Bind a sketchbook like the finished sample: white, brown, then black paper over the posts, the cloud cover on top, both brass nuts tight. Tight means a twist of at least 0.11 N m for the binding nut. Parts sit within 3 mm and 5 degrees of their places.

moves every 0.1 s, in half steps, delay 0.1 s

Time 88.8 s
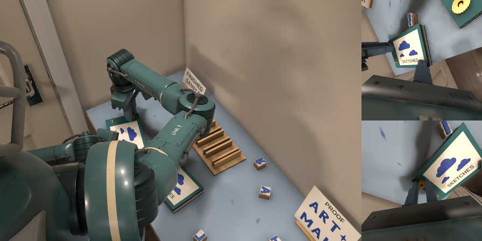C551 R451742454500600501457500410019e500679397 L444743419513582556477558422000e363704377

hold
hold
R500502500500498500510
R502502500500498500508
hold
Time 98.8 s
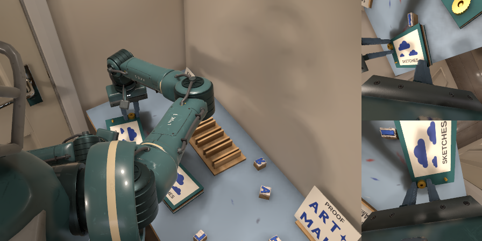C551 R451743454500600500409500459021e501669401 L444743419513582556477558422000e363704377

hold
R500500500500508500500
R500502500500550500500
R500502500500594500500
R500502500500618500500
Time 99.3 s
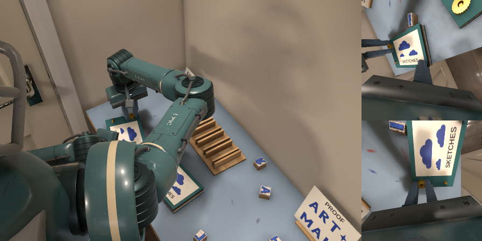C551 R451743454500600500408500461019e501669401 L444743419513582556477558422000e363704377

R500502500500624500500
R500502500498624500500
R500502500498624500500
R500502500500624500500e500500500
R498502500500624500500
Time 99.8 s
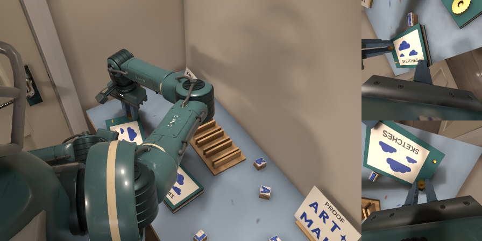C551 R451743454500600500423500564019e501670400 L444743419513582556477558422000e363704377

R498502500500624500500
R498502500500624500500
R498502500500624500500
R498502500500626500500
R498502502500626500500
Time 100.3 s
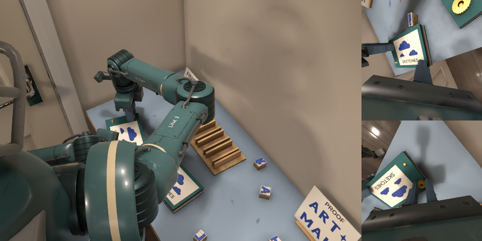C551 R451743453500600500523500597019e501671400 L444743419513582556477558422000e363704377

R500502502500624500500
R500502502500624500500
R500502502500624500500
R500502502500626500500
R500502502500626500500
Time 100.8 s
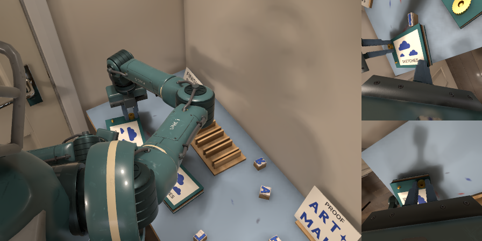C551 R451743453500600500598500522019e501674399 L444743419513582556477558422000e363704377

R500502502500626500500
R502502502500626500500
R502502502500626500500
R502502502500626498500
R500502502500624498500
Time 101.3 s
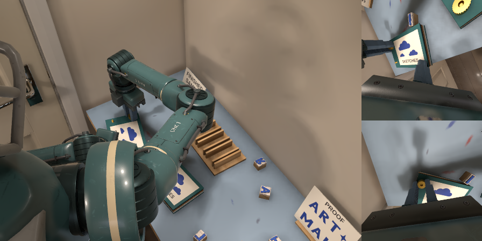C551 R451743453500600500562500421019e501676398 L444743419513582556477558422000e363704377

R500502500500624500500
R500504500500626500500e500506498
R500504500500618500500
R500504500500576500500
R500502500500530500500
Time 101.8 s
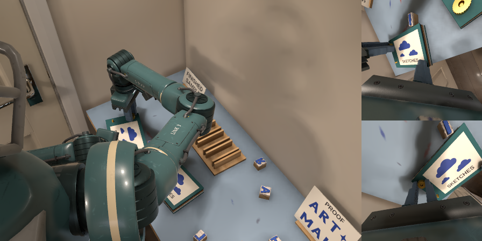C551 R451743454500600500458500409019e500678398 L444743419513581556477558422000e363704377

hold
hold
R500502500498502500510
hold
R500502500
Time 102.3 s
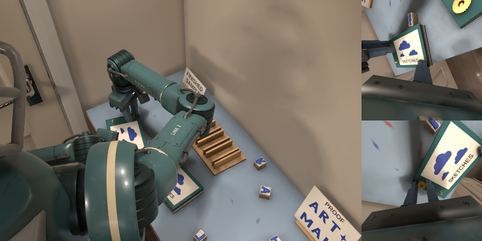C551 R451743454500600500446500416027e500679398 L444743419513582556477558422000e363704377

hold
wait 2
R500494500
R504466502500498500500
R512440503500488500500
R534442504500460500500
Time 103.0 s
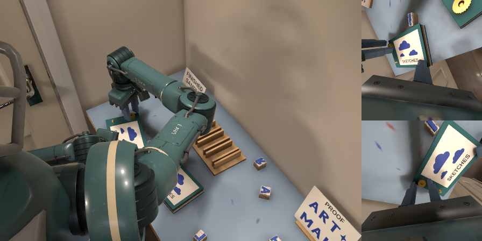C551 R451739454500600500447500415029e501678398 L444743419513582556477558422000e363704377

R556462504500430500500
R569482505500412500500
R571494505500406500503
R571500505500404500500
R573500505500404502500
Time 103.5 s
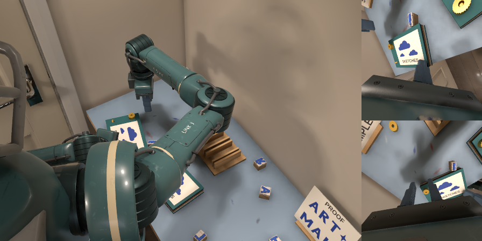C551 R467732455500600500513500401032e510672395 L444743419513582556477558422000e363704377

R573500505500404502500
R573500505500404500500
R571500505500404500500
R573500505500404500500
R573500505500404500500
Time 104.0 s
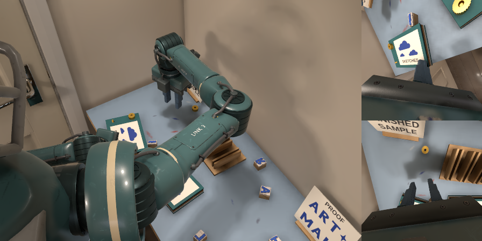C551 R486731456500600500584500446032e519669390 L444743419513582556477558422000e363704377

R570500503500406500500
R556500502500422500500
R542500503502444500500
R522500503502470500500
hold
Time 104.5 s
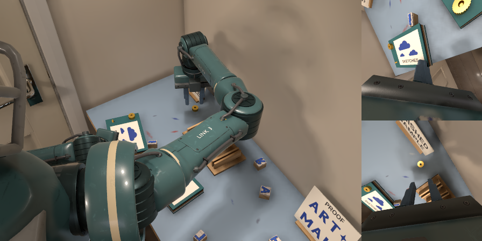C551 R500731457500600500600500510032e524667386 L444743419513582556477558422000e363704377

R500502500500498500500
hold
hold
hold
R499512510500498500500
R498526524500494500497
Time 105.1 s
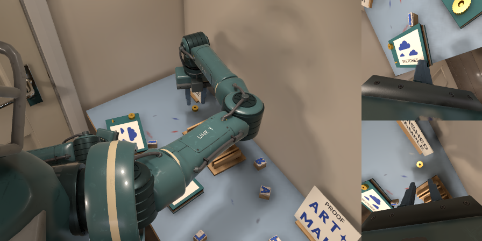C551 R501732457500600500599500512032e525667386 L444743419513582556477558422000e363704377

R496542536498490500500
R497550542500488500500
R498550532500490498500
R499546518
R499542508
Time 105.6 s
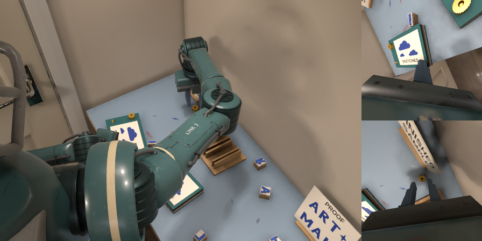C551 R500743465500600499598500520029e514671393 L444743419513582556477558422000e363704377

R500536502502500500500
R500520500
R502508500
hold
hold
hold
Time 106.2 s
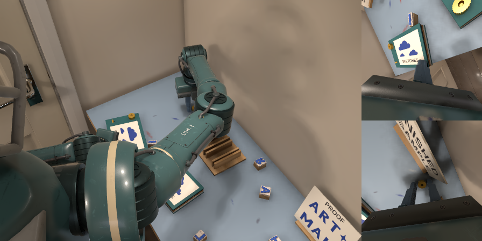C551 R500749466500600500598500520029e511674394 L444743419513582556477558422000e363704377

R500500500500500500481
hold
hold
hold
R500492500
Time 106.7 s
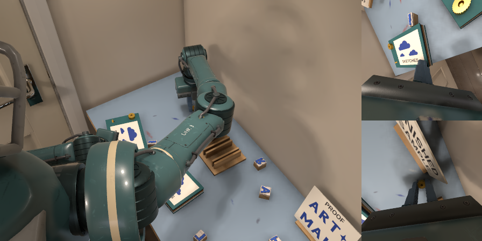C551 R500749466500600500598500520019e511674394 L444743419513582556477558422000e363704377

R500480500
R496456494
R487430485500498500500
R473422464500484500500
R456436441498464500500
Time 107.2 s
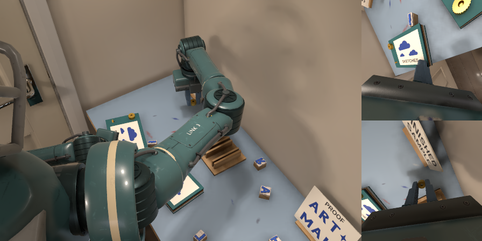C551 R498738464501600501598499522019e516671392 L444743419513582556477558422000e363704377

R447456427498440500500
R445466424498418502500
R445470426498406502500
R443470426498402500500e523478482
R441470428498402500500e517480487
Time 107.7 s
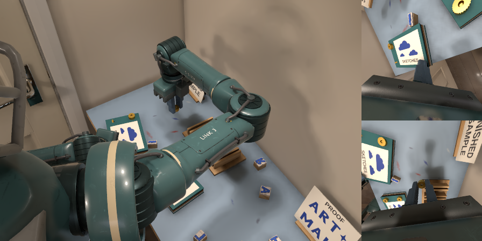C551 R484726445500600501565499576019e528665384 L444743419513582556477558422000e363704377

R439472430498402500500
R435476434498400500500
R430478439498400500500
R422482447498402502500
R417486458498404502500
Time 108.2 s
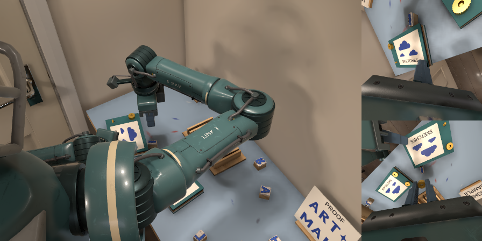C551 R468720427500600500480500598019e529662383 L444743419513582556477558422000e363704377

R414498478498404500500
R416512506500404500500
R424524533500404500500
R435532552500402502500
R448538568500402502500
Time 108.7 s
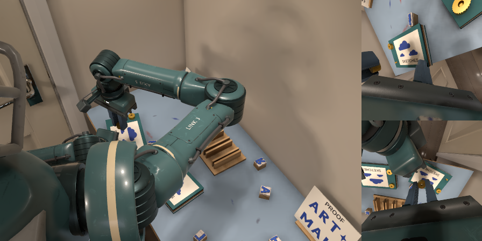C551 R447722427500600500412500547019e516664393 L444743419513582556477558422000e363704377

R459544575500402502500
R465544579502402500500
R469546580502402500500
R473542572502412502500
R480534554502432502500
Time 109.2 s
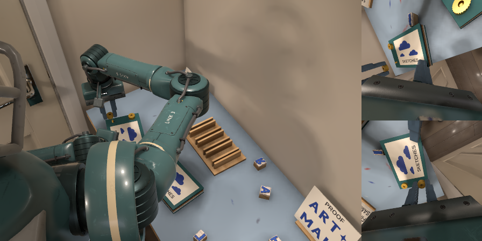C551 R436733446500600499407500462019e498667402 L444743419513582556477558422000e363704377

R488522533502456500500
R495510516502480500500
hold
R502500500500500500500
R502500500
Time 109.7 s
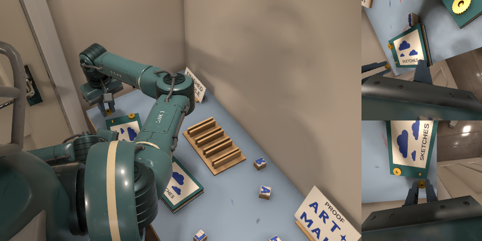C551 R434737452500600500421500439019e490669404 L444743419513582556477558422000e363704377

hold
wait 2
R507508491
R515514481
R517514481
R513510485
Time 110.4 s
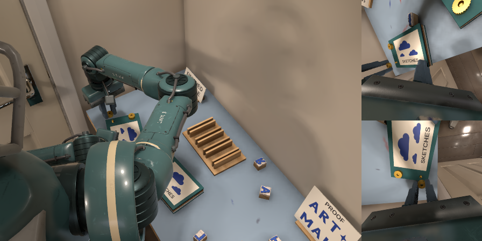C551 R435738450500600500421500439019e492669403 L444743419513582556477558422000e363704377

R506510494
R500510500
R498508504
R498508504
R500506504
